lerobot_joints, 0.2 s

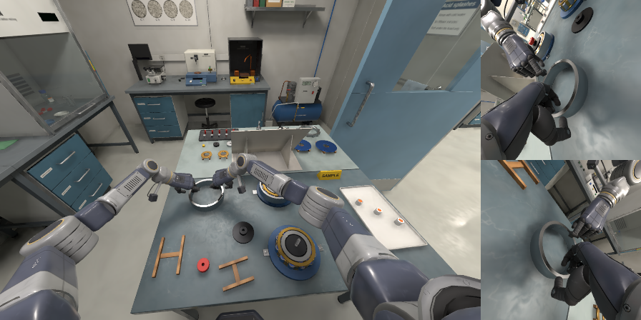R joints 3 64 -70 38 89 -52 -75, 632 45 54, 26 -1 -96, 0 100 -1, 13, tips 17 27 107, 17 67 108, 6 43 74, -10 40 66, -22 39 60. L joints 34 65 -80 42 105 -63 -101, 631 209 43, 27 1 -96, 0 100 1, 14, tips 18 -26 106, 18 -67 108, 7 -44 74, -10 -40 66, -21 -39 60. Torso joints 662. Base. Camera 121 -4 682, 75 -6 -66, -8 -100 0
{"right_j1.pos": 3.1, "right_j2.pos": 64.5, "right_j3.pos": -70.4, "right_j4.pos": 37.8, "right_j5.pos": 88.9, "right_j6.pos": -52.0, "right_j7.pos": -75.1, "right_grip.pos": 14, "right_thumb_x.pos": 17.3, "right_thumb_y.pos": 26.9, "right_thumb_z.pos": 106.7, "right_index_x.pos": 17.3, "right_index_y.pos": 66.7, "right_index_z.pos": 107.8, "right_middle_x.pos": 6.3, "right_middle_y.pos": 43.4, "right_middle_z.pos": 74.0, "right_ring_x.pos": -9.5, "right_ring_y.pos": 40.2, "right_ring_z.pos": 65.6, "right_little_x.pos": -21.6, "right_little_y.pos": 38.9, "right_little_z.pos": 60.1, "left_j1.pos": 34.0, "left_j2.pos": 65.5, "left_j3.pos": -80.3, "left_j4.pos": 41.7, "left_j5.pos": 105.1, "left_j6.pos": -62.7, "left_j7.pos": -100.8, "left_grip.pos": 15, "left_thumb_x.pos": 17.6, "left_thumb_y.pos": -26.3, "left_thumb_z.pos": 106.2, "left_index_x.pos": 17.6, "left_index_y.pos": -67.3, "left_index_z.pos": 108.1, "left_middle_x.pos": 6.6, "left_middle_y.pos": -43.9, "left_middle_z.pos": 74.0, "left_ring_x.pos": -9.7, "left_ring_y.pos": -40.1, "left_ring_z.pos": 66.3, "left_little_x.pos": -21.0, "left_little_y.pos": -39.3, "left_little_z.pos": 59.6, "t1.pos": 662.1, "forward.pos": 0.0, "left.pos": 0.0, "turn_left.pos": 0.0}

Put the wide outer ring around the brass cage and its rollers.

{"right_j1.pos": 2.7, "right_j2.pos": 63.7, "right_j3.pos": -70.1, "right_j4.pos": 36.9, "right_j5.pos": 88.8, "right_j6.pos": -51.0, "right_j7.pos": -76.4, "right_grip.pos": 14, "right_thumb_x.pos": 17.2, "right_thumb_y.pos": 26.7, "right_thumb_z.pos": 106.7, "right_index_x.pos": 17.5, "right_index_y.pos": 66.5, "right_index_z.pos": 107.8, "right_middle_x.pos": 6.3, "right_middle_y.pos": 43.4, "right_middle_z.pos": 74.1, "right_ring_x.pos": -9.5, "right_ring_y.pos": 40.2, "right_ring_z.pos": 65.7, "right_little_x.pos": -21.3, "right_little_y.pos": 39.0, "right_little_z.pos": 59.3, "left_j1.pos": 34.1, "left_j2.pos": 65.5, "left_j3.pos": -80.5, "left_j4.pos": 42.1, "left_j5.pos": 104.9, "left_j6.pos": -62.4, "left_j7.pos": -100.5, "left_grip.pos": 15, "left_thumb_x.pos": 17.5, "left_thumb_y.pos": -26.3, "left_thumb_z.pos": 106.2, "left_index_x.pos": 17.6, "left_index_y.pos": -67.2, "left_index_z.pos": 108.2, "left_middle_x.pos": 6.6, "left_middle_y.pos": -43.9, "left_middle_z.pos": 74.1, "left_ring_x.pos": -9.8, "left_ring_y.pos": -40.0, "left_ring_z.pos": 66.0, "left_little_x.pos": -20.8, "left_little_y.pos": -39.3, "left_little_z.pos": 59.7, "t1.pos": 662.1, "forward.pos": -0.1, "left.pos": -0.2, "turn_left.pos": 0.0}
